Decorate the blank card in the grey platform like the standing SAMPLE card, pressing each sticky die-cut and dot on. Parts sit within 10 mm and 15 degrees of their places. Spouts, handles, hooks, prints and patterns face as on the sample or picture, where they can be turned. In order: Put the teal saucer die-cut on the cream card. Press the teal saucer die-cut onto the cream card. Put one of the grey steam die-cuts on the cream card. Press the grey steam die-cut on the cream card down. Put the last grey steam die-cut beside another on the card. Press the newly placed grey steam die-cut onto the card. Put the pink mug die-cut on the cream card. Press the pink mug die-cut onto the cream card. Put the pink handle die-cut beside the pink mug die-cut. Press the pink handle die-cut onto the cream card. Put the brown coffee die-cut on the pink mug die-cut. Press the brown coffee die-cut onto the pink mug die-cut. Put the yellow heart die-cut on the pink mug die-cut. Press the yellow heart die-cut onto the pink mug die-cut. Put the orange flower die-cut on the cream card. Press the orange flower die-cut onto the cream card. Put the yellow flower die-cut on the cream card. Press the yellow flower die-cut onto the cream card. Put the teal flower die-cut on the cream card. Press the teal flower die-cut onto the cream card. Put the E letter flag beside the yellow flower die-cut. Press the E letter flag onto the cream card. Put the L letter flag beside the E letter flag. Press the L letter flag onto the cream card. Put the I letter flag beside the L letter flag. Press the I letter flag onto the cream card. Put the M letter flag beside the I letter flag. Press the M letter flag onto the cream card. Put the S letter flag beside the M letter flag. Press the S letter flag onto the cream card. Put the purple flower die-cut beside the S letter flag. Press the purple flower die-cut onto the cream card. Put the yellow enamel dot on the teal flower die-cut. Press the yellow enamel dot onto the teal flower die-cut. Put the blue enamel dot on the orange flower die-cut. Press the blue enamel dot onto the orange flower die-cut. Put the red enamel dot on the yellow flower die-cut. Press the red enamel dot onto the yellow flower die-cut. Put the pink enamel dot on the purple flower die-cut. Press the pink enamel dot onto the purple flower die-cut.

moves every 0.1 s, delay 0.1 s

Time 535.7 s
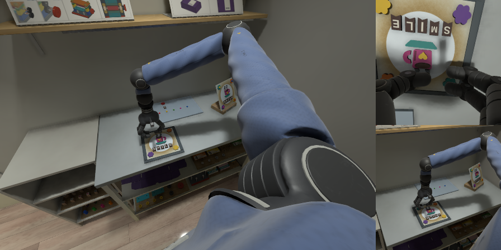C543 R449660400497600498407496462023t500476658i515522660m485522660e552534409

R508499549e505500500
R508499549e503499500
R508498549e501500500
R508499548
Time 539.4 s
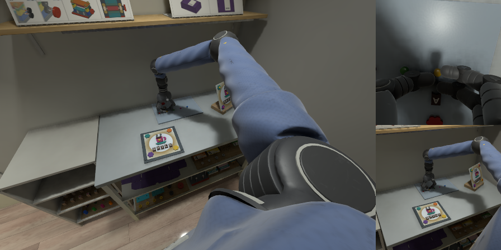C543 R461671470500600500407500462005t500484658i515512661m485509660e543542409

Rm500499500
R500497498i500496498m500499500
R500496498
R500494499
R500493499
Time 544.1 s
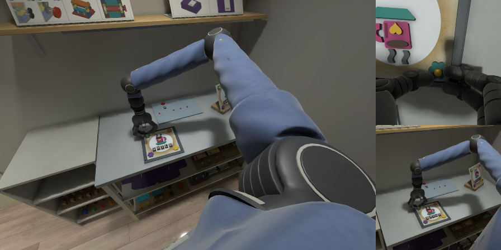C543 R437669405500600500406500467014t500481659i515517660m485517660e536539409

R491497488498500504500e505502501
R493502491499500503500
R497504496
R499506498
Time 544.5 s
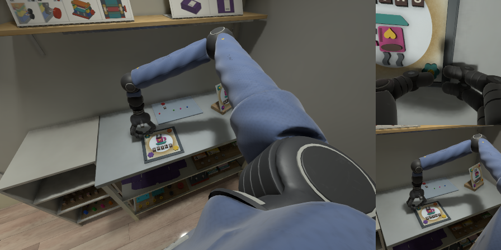C543 R434667402496600498406495467014t500481659i515517660m485517660e537539409

R500505498
hold
hold
hold
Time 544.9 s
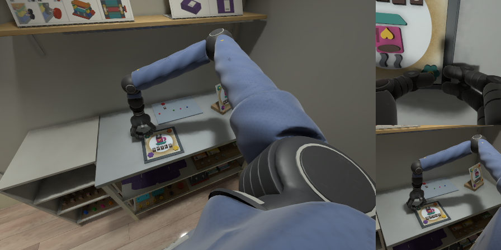C543 R434669402496600499406496467013t500482657i515517660m485517660e537540409

R501494501
R504485504t500495502i500504500m500504500
R511480512
R519480521t500497500e520491499
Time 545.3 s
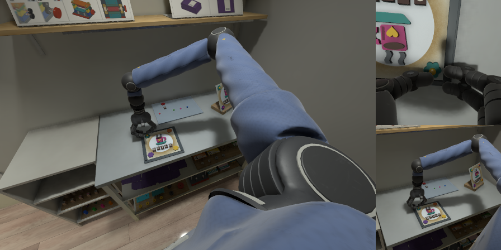C543 R435665404496600498406495467017t500479659i515519660m485519660e539539409

R526487529500499500500e524493499
R529492535500499499500
R531497539
R531498538
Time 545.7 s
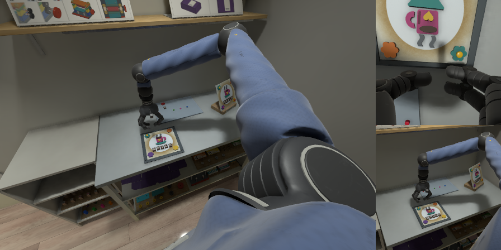C543 R446660418496600498406496466021t500478659i515521660m485521660e549535409

R532498538501499499500e522499498
R532498538e519498498
R531498538e516503499
R532499539e515504499
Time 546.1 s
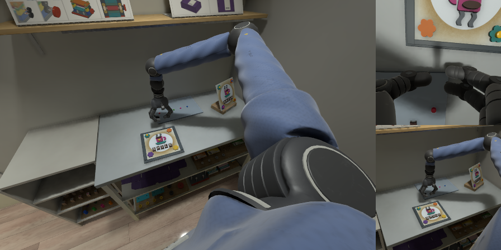C543 R460660436497600499406497465021t500478659i515521660m485521660e560535408

R532500538501499499500e511504499
R532498538e509503499
R531497538e508502499
R532498539501500499500e507502499
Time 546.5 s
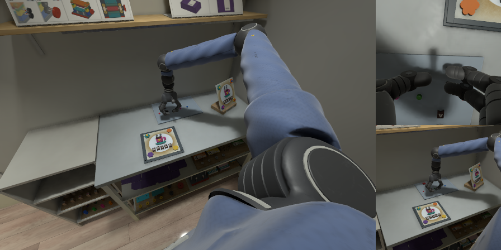C543 R474660453498600499407497464021t500478659i515521660m485521660e567536407

R532498539e503503500
R530498538501499499500
R531499538
R530500536
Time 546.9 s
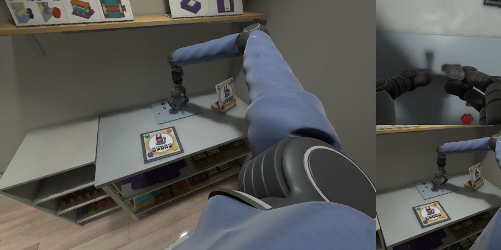C543 R488661471499600499407498463021t500478659i515521660m485521660e570536407

R527502532501500499500
R522505527e488507503
R515510518501499499500e488508503
R509512510e492509502
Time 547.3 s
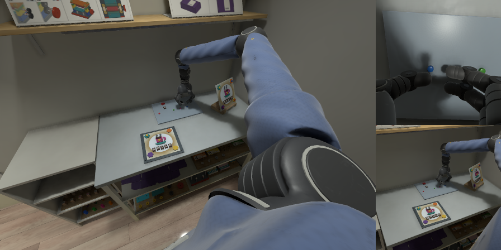C543 R499663484499600499407499463021t500478659i515521660m485521660e568538407

R504507503
hold
hold
hold
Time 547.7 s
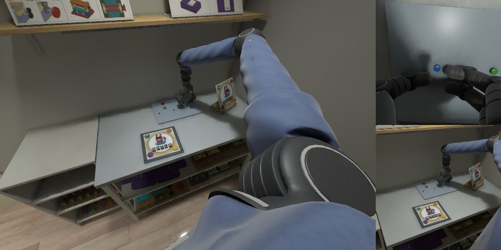C543 R501666486500600499408500462021t500478659i515521660m485521660e567540407

R501503499501500500500
R502508499e496513502
R502510499e497516502
R500508499e496516502
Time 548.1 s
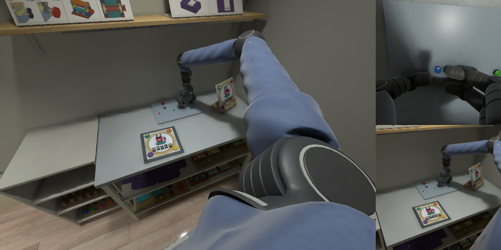C543 R501669486500600500407500462021t500478659i515521660m485521660e568541408

R500505499
R499503498
hold
hold
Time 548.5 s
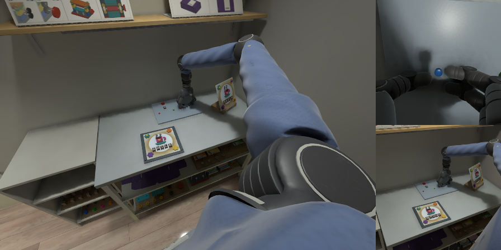C543 R501672487500600500407500462021t500478659i515521660m485521660e568545408

Rt500506500i500496500m500496500
Ri500495500m500495500
Rt500505500i500495500m500495500
Rt500503500i500495500m500495500
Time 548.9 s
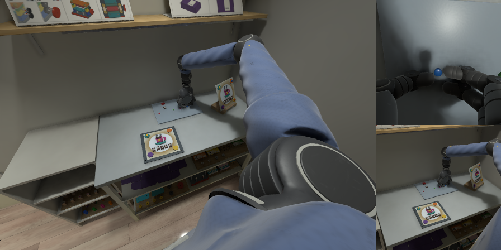C543 R501672487500600500407500462012t500483659i515517660m485517660e568545408

Rt500503500i500495500m500495500
Rt500498500i500495500m500495500
Ri500495500m500495500
Ri500500499m500495500
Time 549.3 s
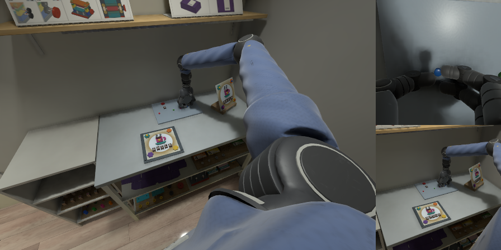C543 R501672487500600500408500462006t500483659i515513661m485511660e568545408

Rt500501500i500499499m500500499
Rt500504499i500498499m500500499
hold
Rt500502499
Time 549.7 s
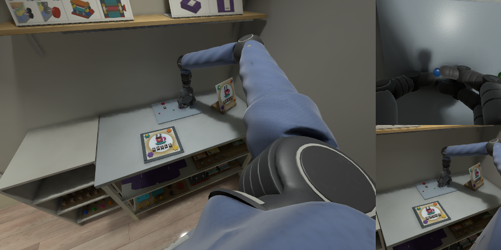C543 R501672487500600500407500462005t500483659i515512660m485509659e568545408

R500498498
R500497498
R500496499
R500494499
R500493498
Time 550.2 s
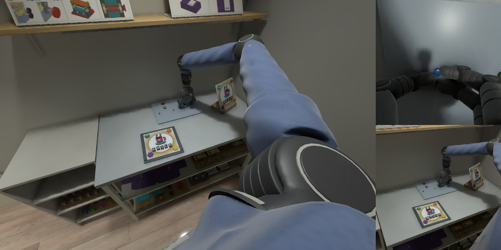C543 R501671487500600500407500462005t500483659i515512660m485509659e568545408

hold
hold
hold
R499489497
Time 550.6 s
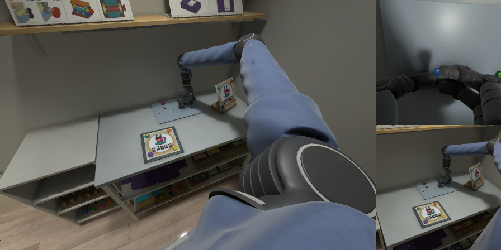C543 R501670486500600500407500462005t500483659i515512660m485509659e569544408

R497481493
R493477483
R489480472
R484485463
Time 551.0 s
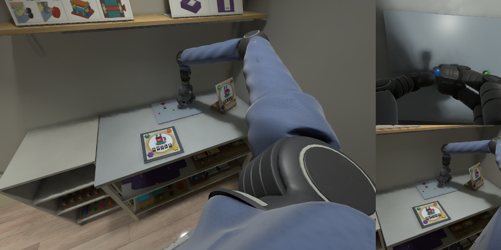C543 R499663482500600501407500462005t500483659i515512660m485509659e571541407

R481492456500501499500e507496498
R480496453e504498499
R479498452499501500500e504500499
R479499451
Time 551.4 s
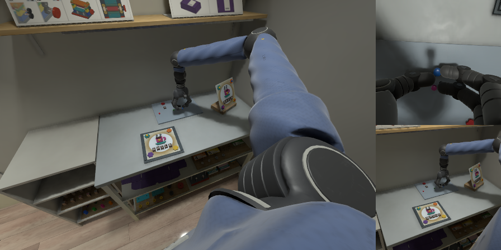C543 R491660463500600501407501463005t500483659i515512660m485509659e577539406

R479498452499501500500
R479498452499501500500
R479499452499501500500e496500501
R480499452499501500500e492501502
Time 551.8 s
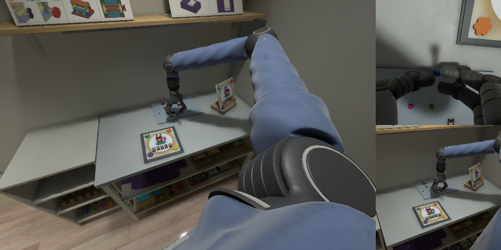C543 R482660443500600501406501465005t500483659i515512660m485509659e578539405

R480499453499501500500e492501502
R482501458e489503503
R485504464499501500500e489505503
R489507474e491504502
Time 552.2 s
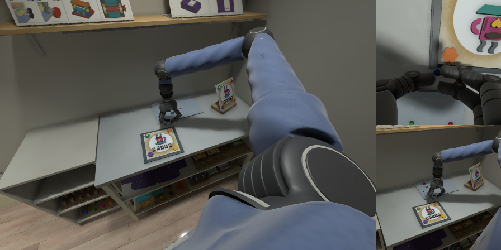C543 R474661424500600501406501466005t500483659i515512660m485509659e574539406

R493509482e494508502
R496505490e497504501
Re499502501
hold
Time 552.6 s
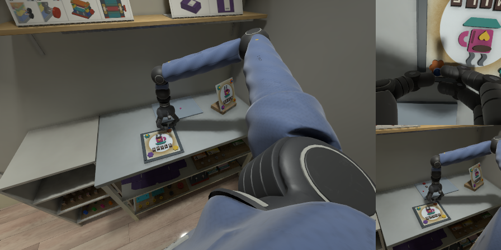C543 R471664417500600500406500466005t500483659i515512660m485509659e571539407

hold
R500499499
hold
hold
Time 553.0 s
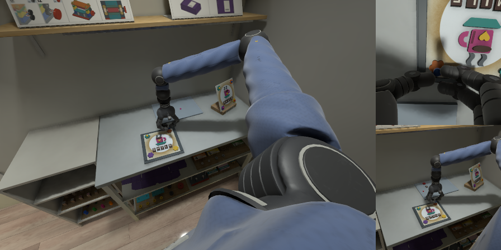C543 R471666418500600500406500466005t500483659i515512660m485509659e571541407

R499498499
hold
R500498499
hold
R500498499
R500500499
R502505499
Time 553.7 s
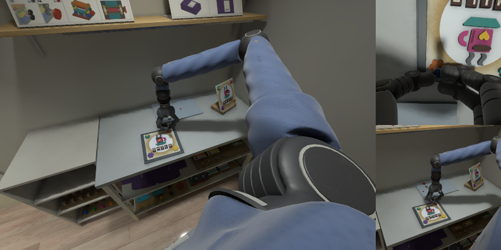C543 R471665418500600500406500466005t500483659i515512660m485509659e571541407

R503508499
R502508499
R500506498
R500504498
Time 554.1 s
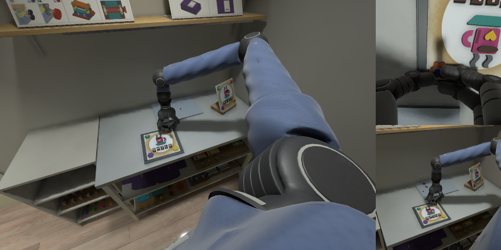C543 R472669418500600500406500466005t500483659i515512660m485509659e571543407

R500501499t500501500i500498499
Rt500499500i500499500
Rt500498500i500502500m500502500
Rt500497500i500504500m500503500
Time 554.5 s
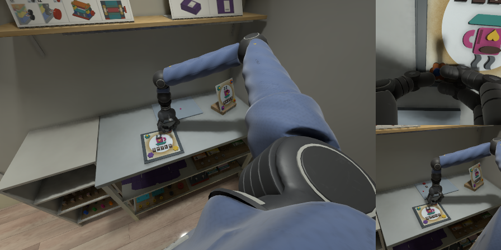C543 R472670418500600500406500466005t500483659i515512660m485509659e571544407

Rt500498500i500505500m500507500
Rt500500499m500506501
Rt500501500
hold
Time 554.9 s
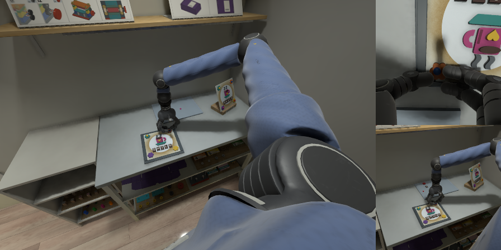C543 R472670418500600500406500466013t500481658i515516660m485516660e571543407

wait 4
R500499498
hold
hold
hold
R500493499
R499488498
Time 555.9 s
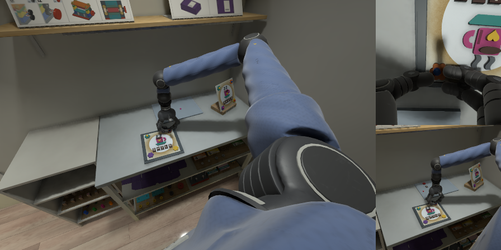C543 R472670418500600500406500466013t500482659i515517660m485517660e571544407

R495490492499500503500
R492496488498500505500
R494501491
R497504496
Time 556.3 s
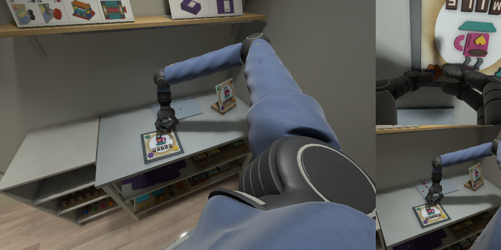C543 R469668415496600498406495467013t500482659i515517660m485517660e574543407

R499505498
R500505499
R500503499
hold
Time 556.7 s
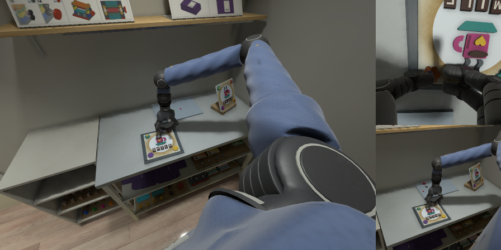C543 R469670415496600498406496467012t500482657i515517660m485517660e573545407

hold
R498494502t500499502e500496500
R497485506t500494502i500504500m500504500
R493480516
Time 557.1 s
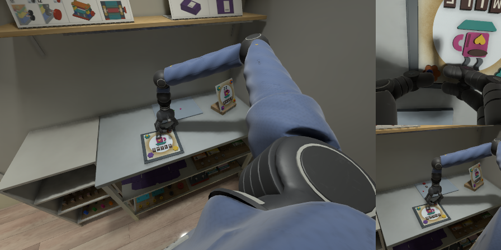C543 R468668416496600498406495467013t500481659i515517660m485517660e573544407

R489481525501499499500t500497500
R484486535m500502500e477492503
R480493543501499499500
R479496548501499499500
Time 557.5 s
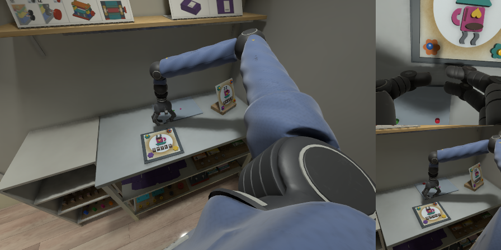C543 R463662429497600499406496465021t500477659i515520660m485521660e568540408

R480498547501499499500
R480498547501498499500e460499503
R480499545502498499500
R482502541502499499500
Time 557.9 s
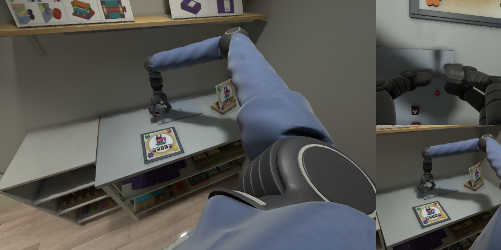C543 R454662450498600498407498463021t500477659i515521660m485521660e552539409

R486506534502499499500
R490510524
R494512514
R498509506
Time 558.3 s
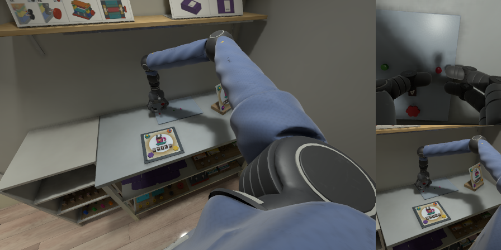C543 R449665463500600499408499462021t500477659i515521660m485521660e538542409

hold
hold
hold
R499503498500500499500
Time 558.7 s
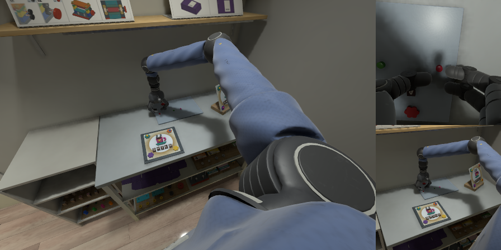C543 R448667464499600500408499462021t500477659i515521660m485521660e537543409

R498508498
R498510498
R500508499
R501505499
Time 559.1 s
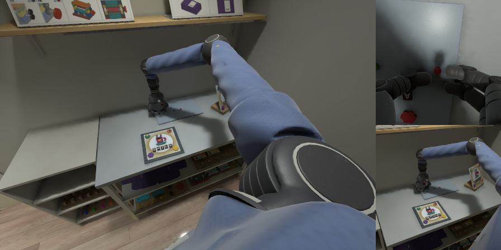C543 R448671464500600500408500462021t500477659i515521660m485521660e535545409

R500503498
hold
hold
Rt500505500i500496500m500496500
Rt500506500i500495500m500495500
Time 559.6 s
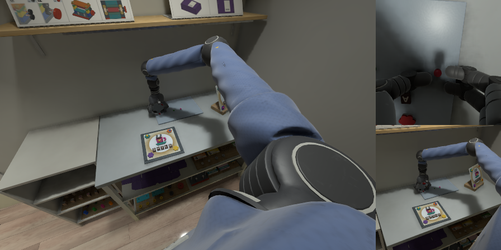C543 R448673464500600500408500462021t500477659i515520660m485521660e534547409

Ri500495500m500495500
Rt500504500i500495500m500495500
Rt500503500i500495500m500495500
Rt500498500i500495500m500495500
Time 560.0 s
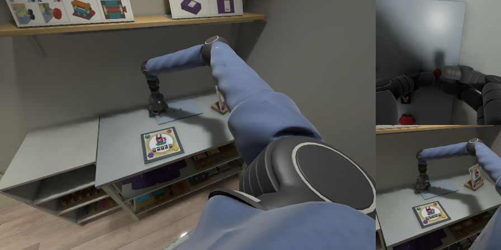C543 R448673464500600500408500462010t500483659i515515660m485515660e534547409

Ri500495500m500495500
Ri500500499m500495500
Rt500501499i500499499m500501500
Rt500504498i500498498m500500499
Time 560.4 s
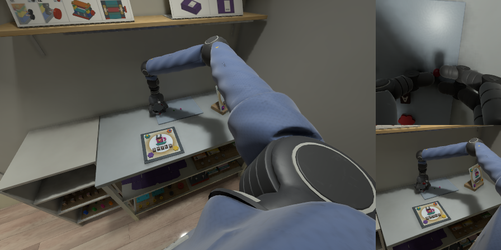C543 R447673464500600500408500462006t500482659i515511661m485509660e534547409

R501498499t500503499
Rt500503499i500497499
hold
R500497499
